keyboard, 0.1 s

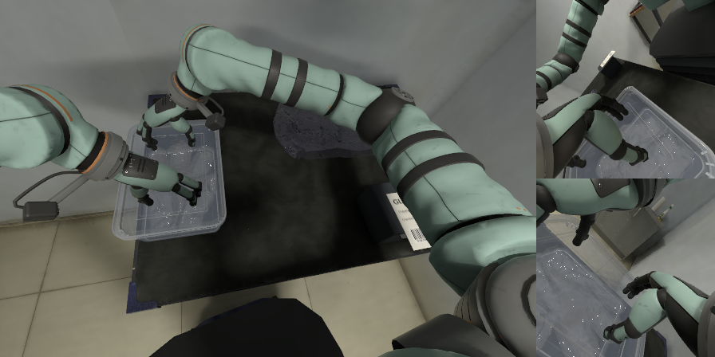R -158 375 292, -1 100 1, -99 -1 -13, 60, tips 12 3 104, 17 75 105, 3 75 105. L -133 375 165, 1 100 1, -100 1 -10, 60, tips 12 -2 104, 17 -75 105, 3 -75 105. Base. Head -20 44. Camera 464, 8 86 50, 100 -10 0

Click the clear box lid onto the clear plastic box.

R> thumb 1 0 1 index 0 1 0 L> x1 thumb 1 0 1 middle 1 -1 0
